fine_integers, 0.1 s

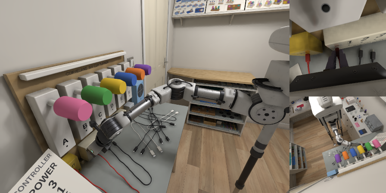R 913 288 889, 59 -1 -81, -2 -100 0, 12. Base. Camera 503 604 1391, 36 -83 -43, -92 -39 -2
91341,28767,88901,29791,-261,9714,1184,0,0,0

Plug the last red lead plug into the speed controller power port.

92103,28779,88887,29746,-237,10003,0,23,5,-1
